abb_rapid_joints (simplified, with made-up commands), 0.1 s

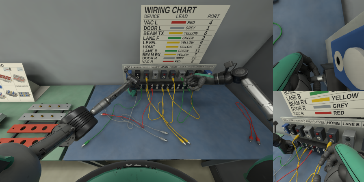R joints 20 53 -8 86 103 -72 2, 482 -295 223, -22 72 -66, 97 25 -6, 12, tips 17 28 106, 17 66 108, 6 44 74, -10 41 66, -21 39 59. L joints 47 2 -49 58 20 -73 160, 619 -5 66, 58 -53 -62, 13 -69 71, 0, tips 13 -36 105, 18 -57 109, 7 -45 63, -10 -43 55, -22 -42 50. Torso joints 385. Base. Head 0 45. Camera 86 0 595, 70 0 -72, 0 -100 0
T_ROB_R: MoveAbsJ [20.5,53.3,-7.8,85.5,102.8,-72.1,1.9], v10, fine, tool0;
T_ROB_R: g_MoveTo 11.9;
T_ROB_R: Set_thumb [16.9,27.9,106.1];
T_ROB_R: Set_index [17.3,65.8,108.1];
T_ROB_R: Set_middle [6.5,43.8,74.0];
T_ROB_R: Set_ring [-10.1,40.6,65.6];
T_ROB_R: Set_little [-21.1,39.4,59.4];
T_ROB_L: MoveAbsJ [47.3,1.9,-48.6,57.9,19.6,-73.3,159.6], v10, fine, tool0;
T_ROB_L: g_MoveTo 0.0;
T_ROB_L: Set_thumb [12.7,-36.1,105.0];
T_ROB_L: Set_index [18.4,-57.4,109.0];
T_ROB_L: Set_middle [6.6,-44.7,62.8];
T_ROB_L: Set_ring [-10.1,-43.1,55.4];
T_ROB_L: Set_little [-21.9,-41.8,50.5];
Set_torso [385.2];
Set_base [0.0,0.0,0.0];
Set_head [-0.1,44.9];

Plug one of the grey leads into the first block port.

T_ROB_R: MoveAbsJ [20.7,53.2,-7.9,85.3,102.7,-72.2,1.8], v20, fine, tool0;
T_ROB_R: g_MoveTo 12.2;
T_ROB_R: Set_thumb [16.3,27.2,106.7];
T_ROB_R: Set_index [17.4,66.4,108.2];
T_ROB_R: Set_middle [6.5,43.8,73.7];
T_ROB_R: Set_ring [-10.2,40.6,65.5];
T_ROB_R: Set_little [-21.4,39.4,58.8];
T_ROB_L: MoveAbsJ [47.2,2.0,-48.5,58.3,19.5,-73.4,159.5], v60, fine, tool0;
T_ROB_L: Set_thumb [19.9,-53.6,95.3];
T_ROB_L: Set_index [22.5,-37.9,95.7];
T_ROB_L: Set_middle [6.6,-44.7,62.9];
T_ROB_L: Set_ring [-10.6,-43.5,55.5];
T_ROB_L: Set_little [-21.4,-41.8,50.6];
Set_base [0.4,0.0,0.0];
Set_head [-0.1,44.8];
